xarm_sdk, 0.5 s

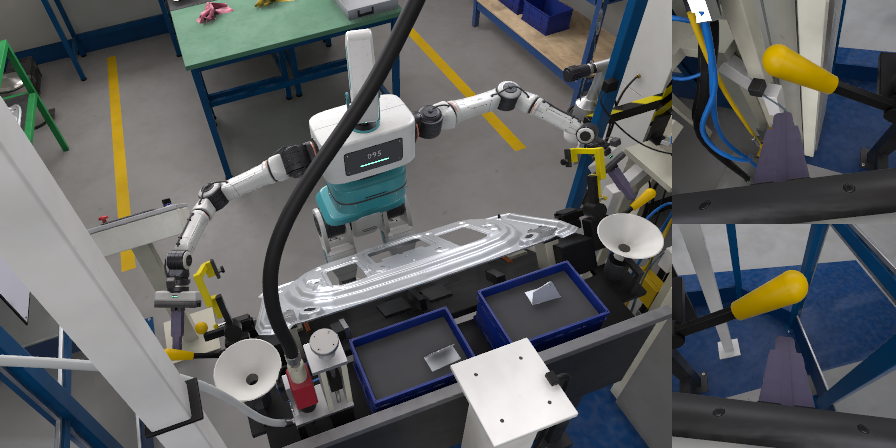R 452 -764 108, 72 -31 -62, -39 -92 0, 0. L 458 806 109, 73 30 -62, 38 -92 0, 0. Base. Camera 1440 -454 1492, -67 15 -73, 32 94 -10
right.set_servo_cartesian([451.9, -763.7, 108.4, 179.6, -51.7, -22.7])
right.set_gripper_position(0)
left.set_servo_cartesian([458.0, 806.0, 108.7, -179.9, -51.7, 22.4])
left.set_gripper_position(0)
base.move(0.0, 0.0, 0.0)

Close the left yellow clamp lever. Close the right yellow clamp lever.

right.set_servo_cartesian([523.4, -788.4, 115.9, 180.3, -54.5, -25.3])
left.set_servo_cartesian([529.0, 830.8, 116.4, -180.1, -54.7, 24.8])
base.move(-0.8, -0.1, 0.0)
